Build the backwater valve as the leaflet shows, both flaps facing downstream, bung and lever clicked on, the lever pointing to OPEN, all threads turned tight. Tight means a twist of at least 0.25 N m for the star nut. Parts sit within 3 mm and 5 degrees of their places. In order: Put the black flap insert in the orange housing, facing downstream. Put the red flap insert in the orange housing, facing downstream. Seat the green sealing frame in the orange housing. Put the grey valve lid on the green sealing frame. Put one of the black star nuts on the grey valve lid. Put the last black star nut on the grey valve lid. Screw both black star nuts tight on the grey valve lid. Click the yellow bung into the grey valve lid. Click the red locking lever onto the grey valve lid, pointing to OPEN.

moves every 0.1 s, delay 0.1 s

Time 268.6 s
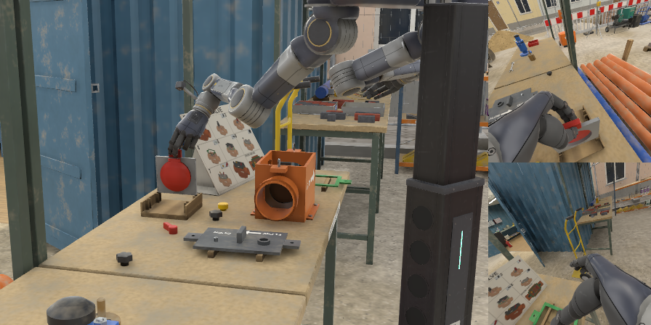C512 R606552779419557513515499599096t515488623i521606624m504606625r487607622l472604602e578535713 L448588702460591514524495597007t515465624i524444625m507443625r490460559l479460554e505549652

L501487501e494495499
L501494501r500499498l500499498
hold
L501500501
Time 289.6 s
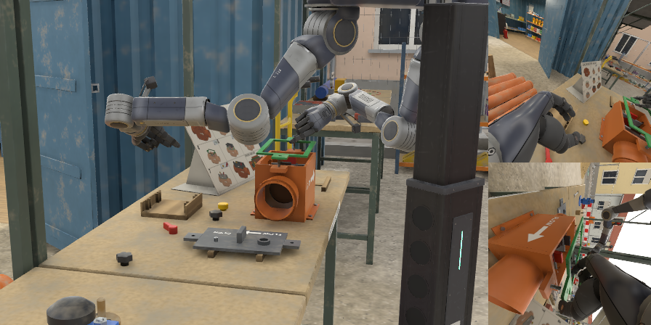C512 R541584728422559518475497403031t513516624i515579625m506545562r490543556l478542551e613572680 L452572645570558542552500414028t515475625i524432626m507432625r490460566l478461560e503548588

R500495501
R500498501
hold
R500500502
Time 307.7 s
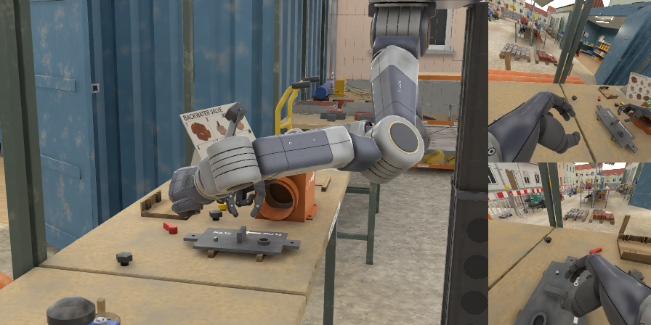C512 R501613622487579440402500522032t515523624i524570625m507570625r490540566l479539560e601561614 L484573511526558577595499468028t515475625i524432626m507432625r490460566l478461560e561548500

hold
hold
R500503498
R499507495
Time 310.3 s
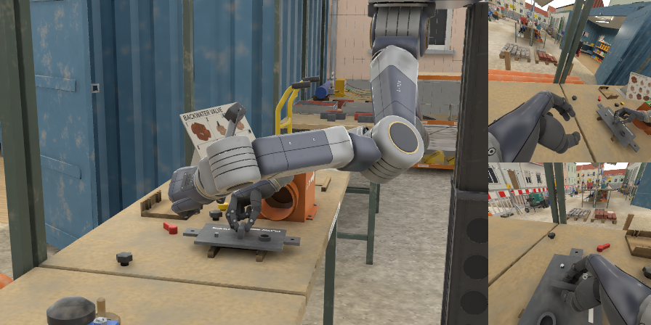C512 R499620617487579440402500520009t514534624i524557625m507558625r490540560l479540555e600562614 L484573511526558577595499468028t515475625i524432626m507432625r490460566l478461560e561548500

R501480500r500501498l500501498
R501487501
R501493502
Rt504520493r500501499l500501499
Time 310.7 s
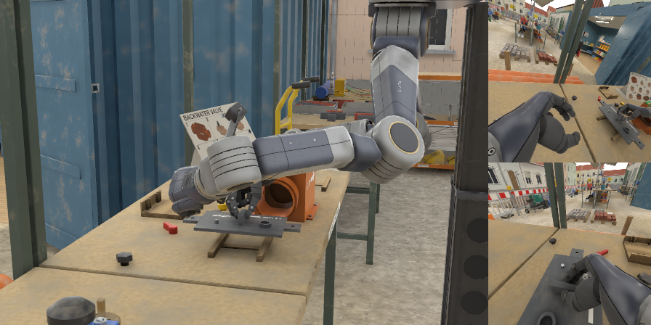C512 R499612616487579440402500521009t514534624i524557625m506558625r490541558l479541552e601560612 L484573511526558577595499468028t515475625i524432626m507432625r490460566l478461560e561548500

hold
hold
R503494504500502500500r499501499
R505488508500504500500e501493491
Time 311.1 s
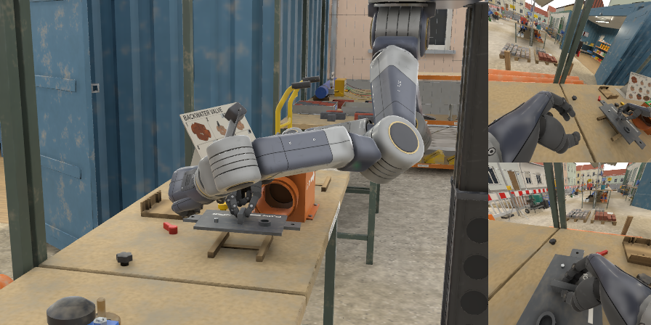C512 R499611617487579440402500521009t515534624i524557625m506558625r490542557l478542551e601560611 L484573511526558577595499468028t515475625i524432626m507432625r490460566l478461560e561548500

R509479514500507500500e498483479
R512471520500510500500e493471469
R515464525500513500500e492465468
R517460530500515500500e496468474
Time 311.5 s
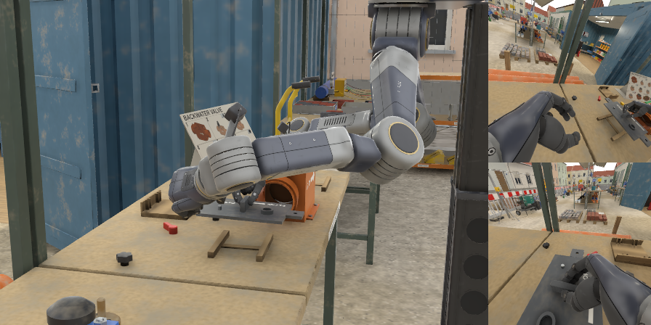C512 R502603622481579442405500531009t515534624i524557625m506558625r490542556l478542551e600552603 L484573511526558577595499468028t515475625i524432626m507432625r490460566l478461560e561548500

R517458532500516499500e499473481
R517457532499516499500e498474483
R518459532499517500500e497473484
R518464534500518500500
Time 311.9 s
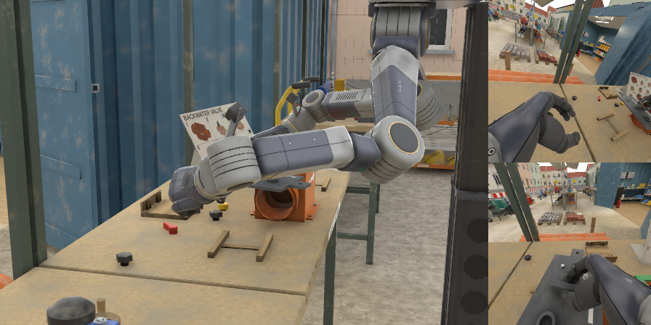C512 R508585636468579448415501553009t515534624i524557625m506558625r490542556l478542551e599540594 L484573511526558577595499468028t515475625i524432626m507432625r490460566l478461560e561548500

R519471536500519500500
R520478539500520500500
R522486541499521500500
R523493542499522499500
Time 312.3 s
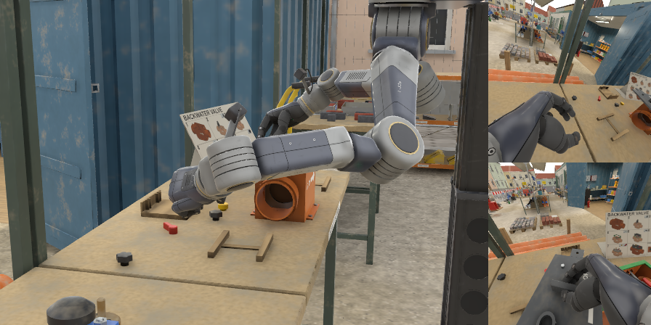C512 R516572652454579459434501575009t515534624i524557625m506558625r490542556l478542551e597529588 L484573511526558577595499468028t515475625i524432626m507432625r490460566l478461560e561548500

R522497543500523499500
R522500543500523500500
R523501543500523500500
R523501542500523500500e476493503
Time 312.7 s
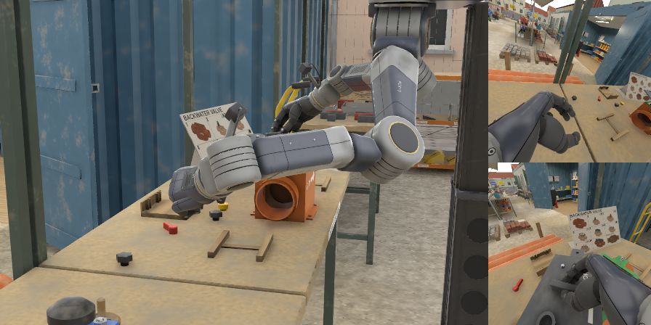C512 R525571672443579477464502593009t515534624i524557625m506558625r490542556l478542551e591524587 L484573511526558577595499468028t515475625i524432626m507432625r490460566l478461560e561548500

R522500542500523500500e472495506
R522501543500523500500
R521503542499522500500
R520506538499521500500
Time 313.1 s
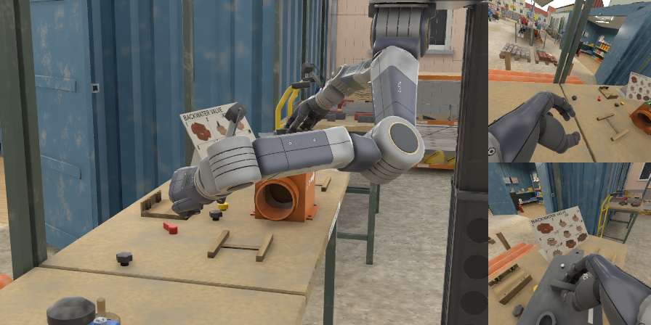C512 R535572694438579500504502600009t515534624i524557625m506558625r490542556l478542551e573523592 L484573511526558577595499468028t515475625i524432626m507432625r490460566l478461560e561548500

R516507532500517500500
R513507524500513499500
R509505515500508500500t505520493r500501499
R506502508500504500500
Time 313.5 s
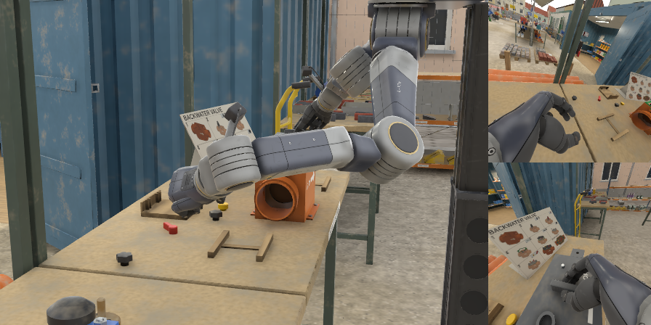C512 R541575707441579514527503596009t515534624i524557625m506558625r490542556l478542551e562522598 L484573511526558577595499468028t515475625i524432626m507432625r490460566l478461560e561548500

R504501503500502500500
hold
R501499501
hold
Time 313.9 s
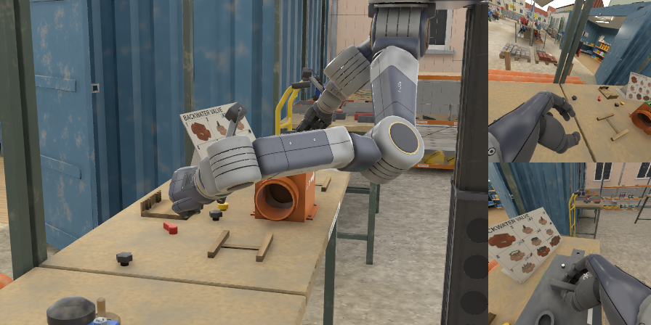C512 R542576708441579516530503595009t515534624i524557626m506558625r490543556l478542551e561522599 L484573511526558577595499468028t515475625i524432626m507432625r490460566l478461560e561548500

R501499500
R498499496
R494499492501499500500
R488500487502498500500
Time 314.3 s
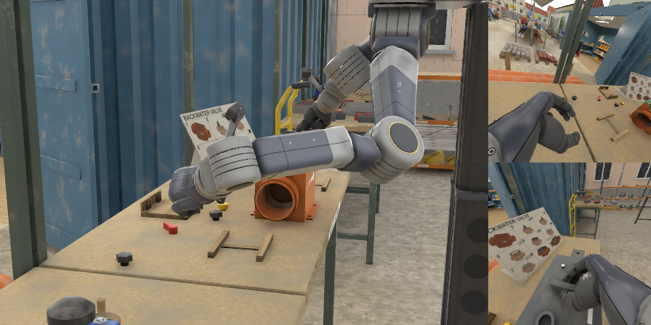C512 R541576707441579516530503595009t515534624i524557626m506558625r490543556l478542551e561521598 L484573511526558577595499468028t515475625i524432626m507432625r490460566l478461560e561548500

R485501483501498500500
R487502485501498500500
R492503491
R496507495
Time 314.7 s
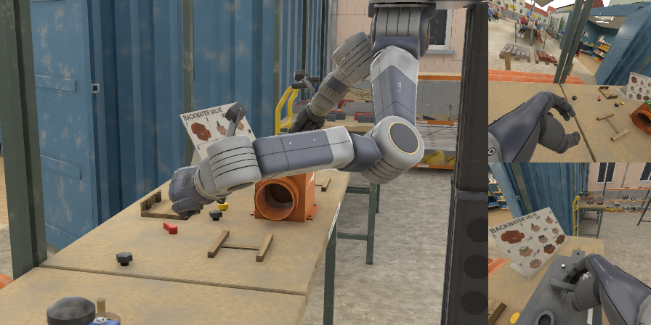C512 R535577701441579516527501596009t516534624i524557626m506558625r490543556l478542551e565514594 L484573511526558577595499468028t515475625i524432626m507432625r490460566l478461560e561548500

R499511499
R501513501
R502512501
R503512500
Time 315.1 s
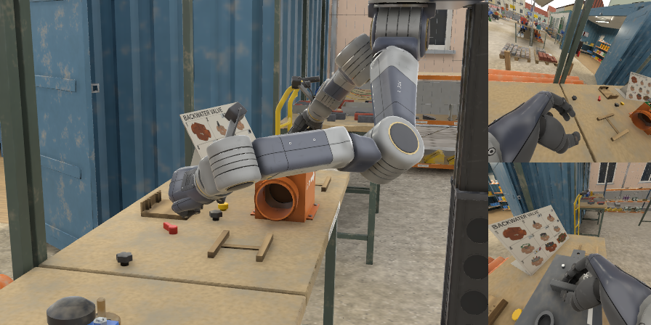C512 R533581699440579516527500596009t516533624i524557626m506557625r490543556l478542551e567516593 L484573511526558577595499468028t515475625i524432626m507432625r490460566l478461560e561548500

R502506501
R502502501
hold
hold
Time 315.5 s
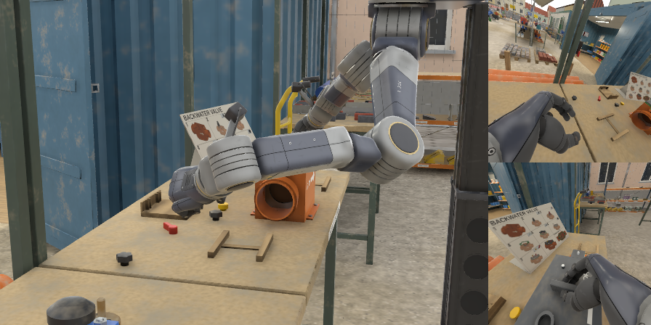C512 R534585699441579516526500596009t516534624i524557626m506558625r490543556l478542551e568519594 L484573511526558577595499468028t515475625i524432626m507432625r490460566l478461560e561548500

hold
R501500501t502510497i499495498m500496498 L498500506498499501500
Rt500501500i500500501m500499500 L493503514496499502500t500503500i500496500m499496500
Rt500498500i500502500m500501500 L485507525492498502500t500512500i500488500m499488500
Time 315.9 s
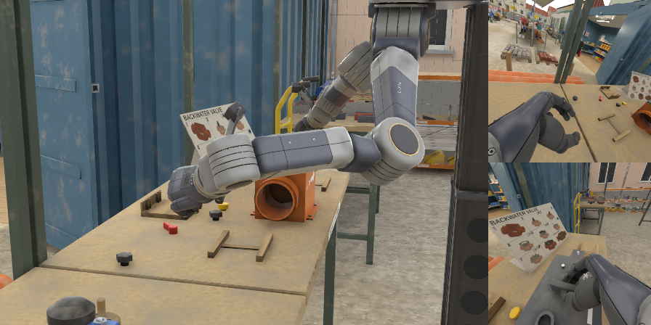C512 R534585699441579516526500596010t515533624i524558626m507558625r490543556l478542551e568519594 L482574514525560576595500469029t515476625i524431626m507431625r490460566l478461560e562550501

Rt500497500i500503500m500503500 L478511535488496503500t500511500
R501500501t500497499i500504499m500504499 L472515545485495504500m500492500
Rt500493500i500509500m500508500r500499502l500499502 L468518551483495505500e495511514
Rt500493500i500510500m500509500r500497503l500499504 L466520552482495505500e490507513
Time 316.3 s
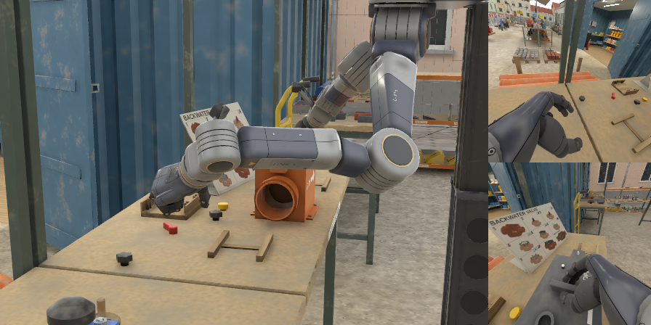C512 R534585699441579516527500596016t515530624i524561626m507562625r490543556l478542551e568519594 L471580529518574564597499474051t515486625i524420626m506420625r490460566l478461560e561554505

Rr500498506l500499503 L467522551483494505500e485506513
Rm500504500r500499503l501499505 L468524550483494504500e481504513
Rr500500502 L469525547483495504500e475500513
R502497500r500500502l501499504 L471526545484495504500e472498515
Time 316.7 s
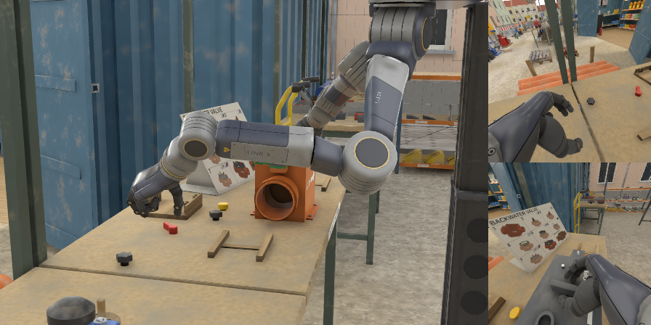C512 R534585699441579516526500596031t515524624i524570626m507570625r490541561l478540556e568519594 L456591550509590544598499482052t515487625i524420626m506420625r490460566l478461560e555556511

R503493500 L472526543485495503500
R504488500499500502500r500500502 L473526542485495502500
R504483499499499503500t500496500i500504500m500504500r500500502 L473528541485495502500
R500477496498496508500t500490500i500510500m500510500r500500502 L474528540486496502500
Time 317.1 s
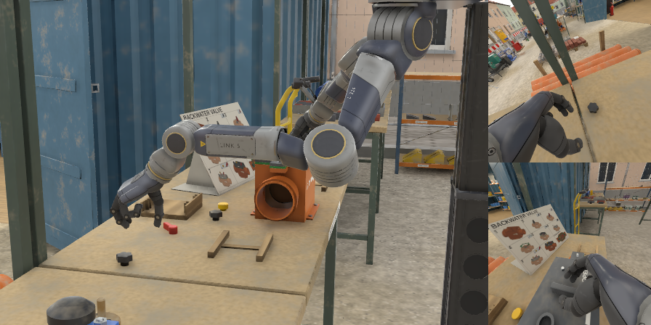C512 R534581699439578515526502596032t515523624i524570626m507570625r490540563l479539559e568517593 L443603569504597523599499488052t515487625i524420626m506420625r490460566l478461560e541555519

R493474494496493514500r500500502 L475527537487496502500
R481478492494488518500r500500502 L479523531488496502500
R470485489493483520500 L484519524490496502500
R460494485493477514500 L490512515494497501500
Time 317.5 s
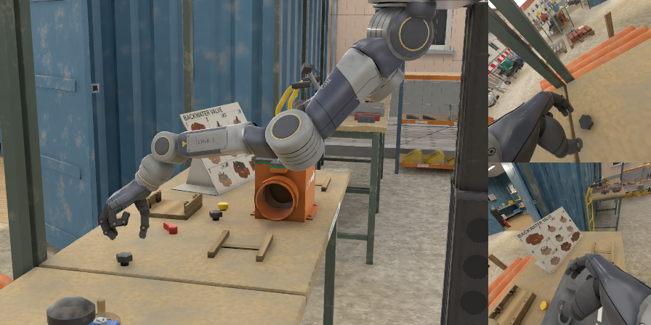C512 R527570695423563501511512599051t515514624i524580626m507580625r490540566l479539559e575524592 L432615584501600505600500493052t515487625i524420626m506420625r490460566l478461560e525550535

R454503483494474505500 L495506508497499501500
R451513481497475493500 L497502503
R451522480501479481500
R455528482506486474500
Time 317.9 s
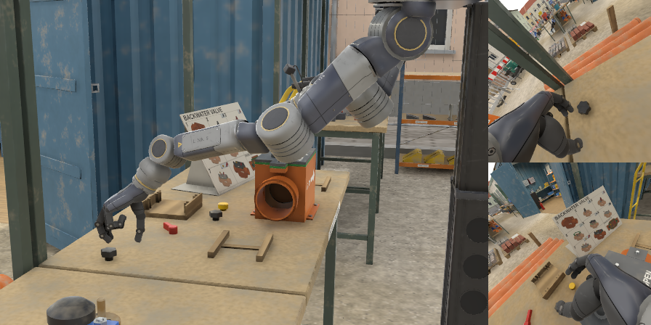C512 R506574686429563468475521595052t515513624i524580626m507580625r490540566l479539559e573540601 L430618587500600500600500495052t515487625i524420626m506420625r490460566l478461560e521548543

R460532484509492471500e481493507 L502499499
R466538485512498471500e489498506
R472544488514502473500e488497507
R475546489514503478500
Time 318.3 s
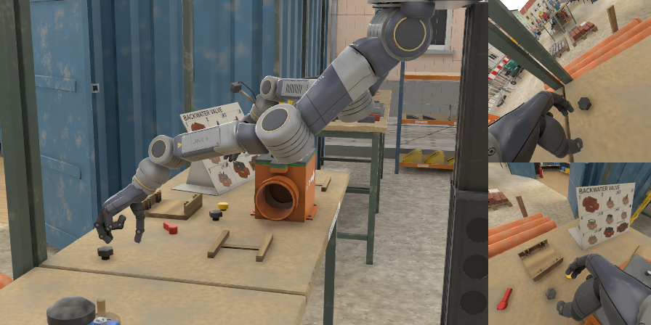C512 R490591678467590473475519595052t515513624i524580626m507580625r490540566l479539559e564538605 L430618587500600500600500495052t515487625i524420626m506420625r490460566l478461560e521549543

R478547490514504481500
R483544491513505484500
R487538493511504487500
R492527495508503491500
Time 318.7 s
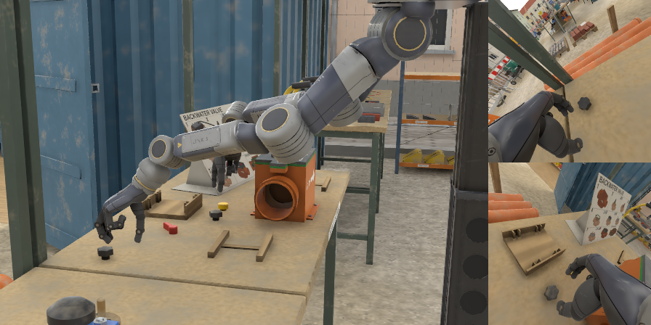C512 R481611675493600493484505599052t515513624i524580626m507580625r490540566l479539559e559542613 L430618587500600500600500495052t515487625i524420626m506420625r490460566l478461560e521549543

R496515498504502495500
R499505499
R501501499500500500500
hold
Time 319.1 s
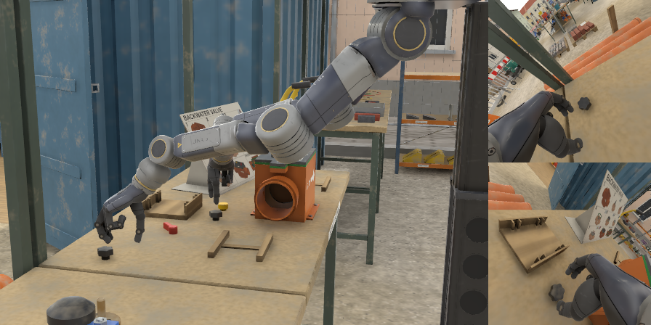C512 R479617674500600499487501599052t515513624i524580626m507580625r490540566l479539559e555544619 L430618587500600500600500495052t515487625i524420626m506420625r490460566l478461560e521549543

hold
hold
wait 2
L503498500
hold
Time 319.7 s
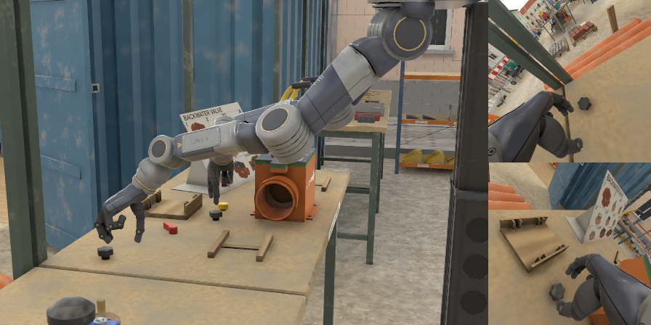C512 R479617674500600499487501599052t515513624i524580626m507580625r490540566l479539559e555544619 L430618587500600500600500495052t515487625i524420626m506420625r490460566l478461560e521549543

hold
hold
L503492498501499498500
R502500501501500500500 L506484495502497497500i500501500
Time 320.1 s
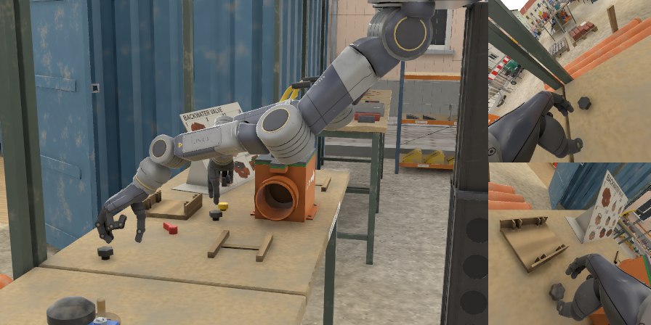C512 R479617674500600499487501599052t515513624i524580626m507580625r490540566l479539559e555544619 L430617586500600500600500495052t515487625i524420626m506420625r490460566l478461560e522549542

L509472490505496495500e500495483
L512461485508495492500e501493477
L514450480510493490500e502491476
L517444477512491489500e503490476
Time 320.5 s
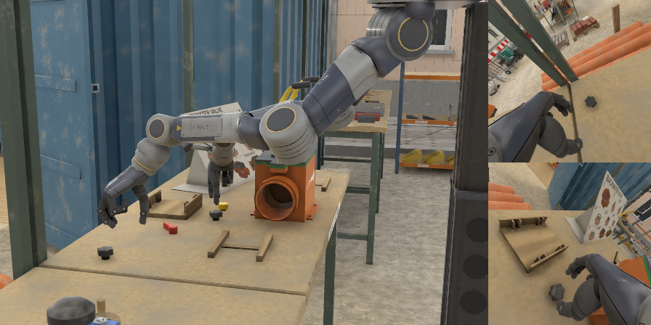C512 R480618674500600500487500599052t515513624i524580626m507580625r490540566l479539559e555545619 L434603581509599510600491502052t515487625i524420626m506420625r490460566l478461560e523547535

L518441476514491489500e502489477
R502500501 L519442476514491488500m500501500e501488479
L519442475515490488500e501487481
L519443474516490489500e502487482
